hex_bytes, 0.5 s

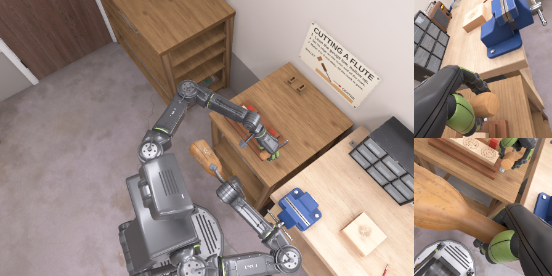R 39 1243 340, -41 91 1, 75 33 58, 0, tips 13 49 119, 20 42 122, 6 35 118, -11 44 118, -27 46 108. L 243 1295 506, 2 100 -3, -84 3 54, 28, tips -5 -27 121, 25 -66 125, 8 -72 127, -10 -43 56, -22 -41 51. Base. Camera 2278, -2 91 42, 100 2 0

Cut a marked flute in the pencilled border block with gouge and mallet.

800800800800800800FFF800800800800800800800800800800800800800800800848629A1D8AD7516FADF4800800800800800800800800800800800800800800800800800800
